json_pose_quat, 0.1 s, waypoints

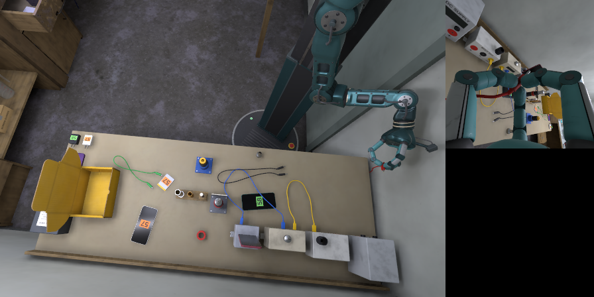R 209 427 319, 96 13 -27, 25 -82 51, 8, tips 0 -12 136, 10 6 136, -12 7 136. Base. Camera 688 71 1072, -24 -17 -95, -61 80 1
{"arm": {"position": [0.209, 0.427, 0.319], "rotation": [0.129, 0.749, 0.269, 0.591], "gripper": 0.008, "thumb": [0.000, -0.012, 0.136], "index": [0.010, 0.006, 0.136], "middle": [-0.012, 0.007, 0.136]}, "base": [0.000, 0.000, 0.000]}

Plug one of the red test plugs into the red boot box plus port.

{"arm": {"position": [0.209, 0.427, 0.321], "rotation": [0.131, 0.749, 0.267, 0.592], "gripper": 0.000, "thumb": [0.000, -0.007, 0.132], "index": [0.009, 0.004, 0.136], "middle": [-0.005, 0.000, 0.129]}}
